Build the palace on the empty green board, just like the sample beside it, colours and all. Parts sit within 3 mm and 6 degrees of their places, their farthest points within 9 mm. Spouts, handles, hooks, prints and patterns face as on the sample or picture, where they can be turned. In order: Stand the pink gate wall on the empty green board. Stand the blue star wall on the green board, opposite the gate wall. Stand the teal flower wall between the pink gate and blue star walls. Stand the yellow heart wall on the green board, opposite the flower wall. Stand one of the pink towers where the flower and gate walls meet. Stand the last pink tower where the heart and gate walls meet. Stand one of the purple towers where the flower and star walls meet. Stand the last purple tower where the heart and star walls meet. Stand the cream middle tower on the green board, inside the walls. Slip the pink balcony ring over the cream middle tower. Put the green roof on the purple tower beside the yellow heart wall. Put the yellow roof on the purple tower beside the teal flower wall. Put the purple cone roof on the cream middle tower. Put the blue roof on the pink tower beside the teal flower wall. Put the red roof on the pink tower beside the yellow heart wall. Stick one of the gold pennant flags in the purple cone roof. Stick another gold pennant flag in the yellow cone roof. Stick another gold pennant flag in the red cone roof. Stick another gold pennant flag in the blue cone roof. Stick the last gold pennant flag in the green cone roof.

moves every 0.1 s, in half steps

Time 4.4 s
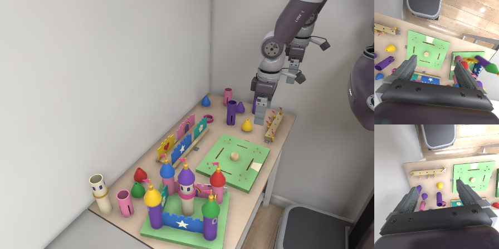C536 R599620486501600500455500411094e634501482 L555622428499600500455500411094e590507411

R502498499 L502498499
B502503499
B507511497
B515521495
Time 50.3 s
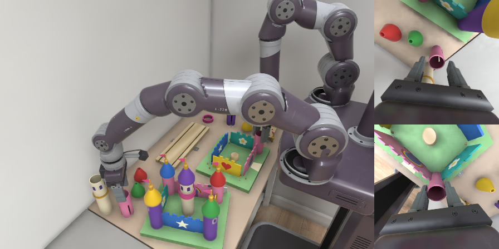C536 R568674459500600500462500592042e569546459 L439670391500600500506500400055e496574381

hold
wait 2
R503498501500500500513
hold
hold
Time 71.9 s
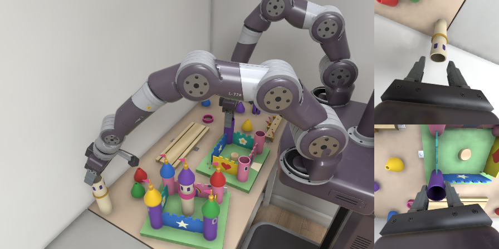C536 R539667477500600500464500407042e566546467 L418652395452587515469500405055e502561378

R502498499500500500513
hold
hold
R504488501
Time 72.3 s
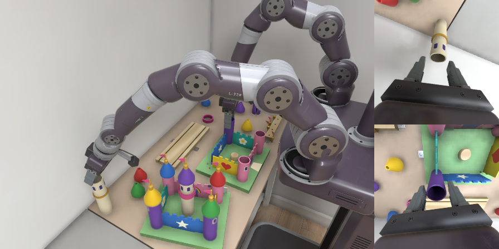C536 R539667477500600500464500407055e566546467 L418652395452587515469500405055e502561378

R504468501
R506458504
R512458511
R525466531500498500500
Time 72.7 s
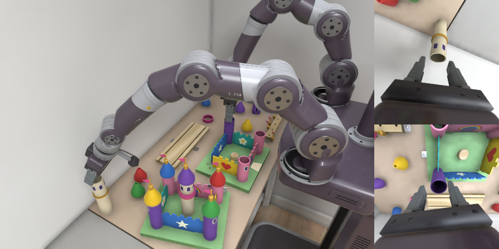C536 R540659478500600500464500407055e571540466 L418652395452587515469500405055e502561378

R542476555500494500500
R552486573500494500500
R559494581500494500500
R564500584501492497500
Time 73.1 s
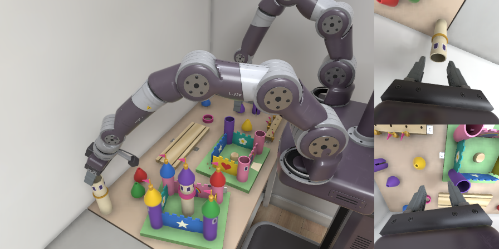C536 R551656494499600499468499405055e579537474 L418652395452587515469500405055e502561378

R564504584501492497500
R562506584502494499500
R562506584502494499500
R564506584502494499500
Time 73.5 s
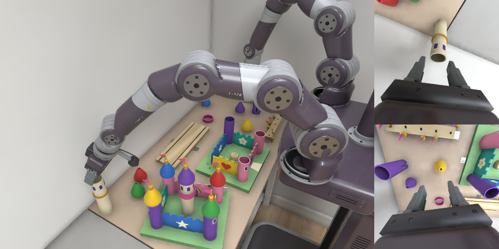C536 R565658512499600499473499404055e586538485 L418652395452587515469500405055e502561378

R564506584501494497500
R562508584503492497500
R562510583504492499500
R558514577502494499500
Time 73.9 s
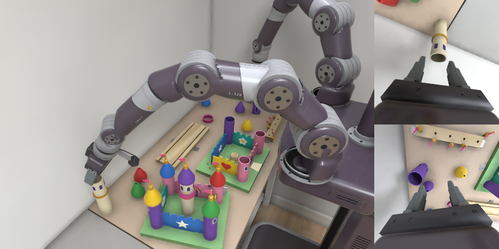C536 R578660529499600499479499402055e594542496 L418652395452587515469500405055e502561378

R553516569502494499500
R541516552
R526518533
R514514516501498497500
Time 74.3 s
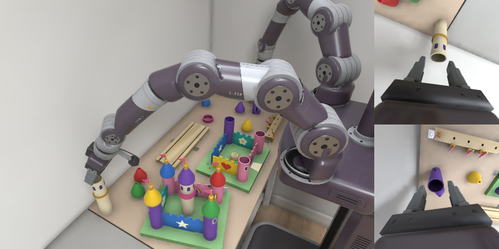C536 R585664539499600499481499402055e599547503 L419652395452587515469499405055e502561378

hold
hold
hold
hold
hold
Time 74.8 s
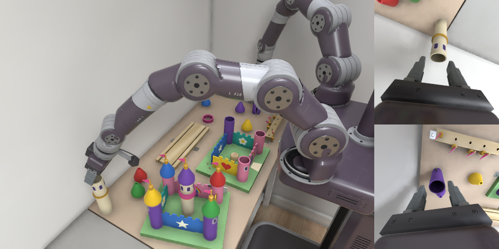C536 R585664539500600500481500402055e599547504 L419652395452587515469499405055e502561378

hold
hold
R501518497
R501536497
R500536500
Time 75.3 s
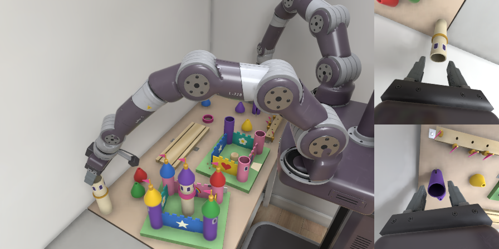C536 R585669539500600500481500402055e598550506 L419652395452587515469500405055e502561378

R500526500
R501514497
hold
hold
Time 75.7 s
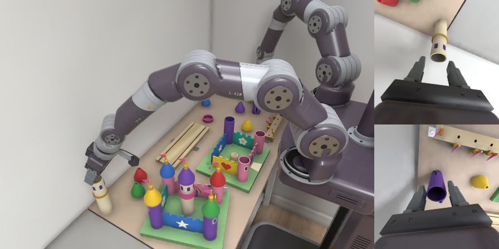C536 R585672539500600500481500402055e597553507 L419652395452587515469499405055e502561378

R502498499501500502485
hold
hold
hold
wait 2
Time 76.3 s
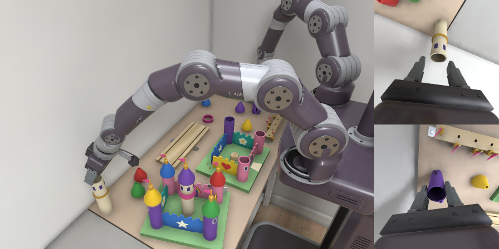C536 R585672539500600500481500402042e598553507 L418652395452587515469499405055e502561378

R501474497
R499450496
R496432489500496500500
R492422482500494500500
